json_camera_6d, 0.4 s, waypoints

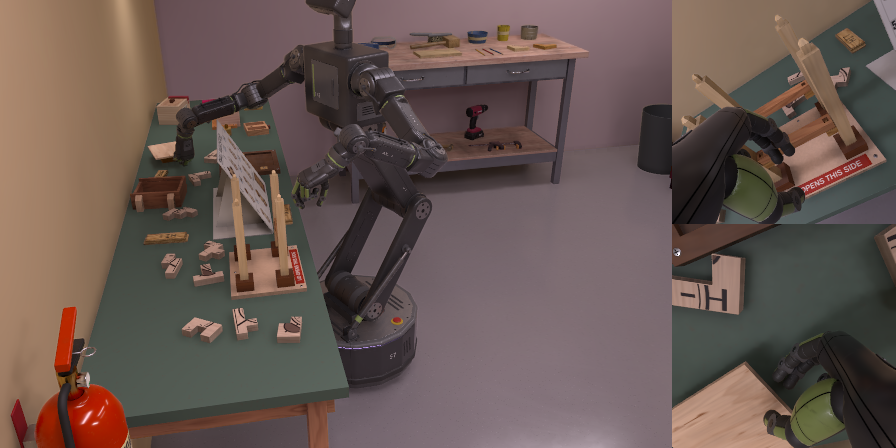R -632 -284 2636, -58 10 81, 31 95 10, 30, tips 15 24 124, 24 69 125, 7 69 126, -10 40 66, -21 39 60. L -70 -60 1801, -6 84 54, 98 -5 20, 33, tips 15 -23 124, 24 -71 125, 6 -71 125, -10 -40 66, -21 -39 59. Base. Camera 952, -3 -90 -44
{"right": {"position": [-0.632, -0.284, 2.636], "rotation": [0.756, -0.310, 0.576, 0.311, 0.945, 0.101], "gripper": 0.030, "thumb": [0.015, 0.024, 0.124], "index": [0.024, 0.069, 0.125], "middle": [0.007, 0.069, 0.126], "ring": [-0.010, 0.040, 0.066], "little": [-0.021, 0.039, 0.060]}, "left": {"position": [-0.070, -0.060, 1.801], "rotation": [-0.191, -0.541, 0.819, 0.979, -0.050, 0.195], "gripper": 0.033, "thumb": [0.015, -0.023, 0.124], "index": [0.024, -0.071, 0.125], "middle": [0.006, -0.071, 0.125], "ring": [-0.010, -0.040, 0.066], "little": [-0.021, -0.039, 0.059]}, "base": [0.000, 0.000, 0.000]}

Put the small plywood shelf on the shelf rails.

{"right": {"position": [-0.644, -0.283, 2.654], "rotation": [0.757, -0.309, 0.576, 0.249, 0.951, 0.183], "gripper": 0.022, "thumb": [0.015, 0.028, 0.124], "index": [0.024, 0.066, 0.125], "middle": [0.007, 0.066, 0.124], "ring": [-0.010, 0.040, 0.065], "little": [-0.021, 0.039, 0.060]}, "left": {"position": [-0.071, -0.060, 1.801], "rotation": [-0.191, -0.541, 0.819, 0.979, -0.050, 0.195], "gripper": 0.033, "thumb": [0.015, -0.023, 0.124], "index": [0.024, -0.072, 0.125], "middle": [0.006, -0.071, 0.125], "ring": [-0.010, -0.040, 0.066], "little": [-0.021, -0.039, 0.059]}, "base": [0.000, 0.000, 0.000]}
